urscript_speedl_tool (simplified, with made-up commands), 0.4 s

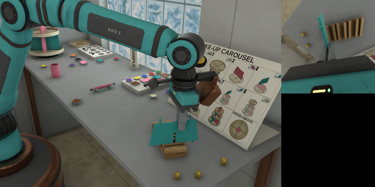R 118 416 656, 0 100 0, -20 0 98, 5. Base. Camera 516, 0 43 90, 100 0 0

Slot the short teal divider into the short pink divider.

speedl(in_tool([0.084, 0.222, -0.077, 0.00, 0.00, 0.00]), a=5)
rq_move(254)
set_base([0.000, 0.000, 0.000])
